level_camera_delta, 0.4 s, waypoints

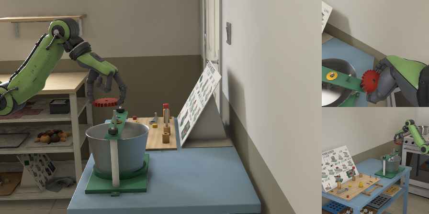R -165 294 1300, 0 100 -1, 97 0 -23, 69, tips 14 5 124, 24 90 125, 6 89 125, -11 43 56. Base. Camera 571, -1 24 97, 100 3 0

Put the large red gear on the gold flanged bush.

R513511600501468500485t500515499i499492500m500493499r500500500 B500500500
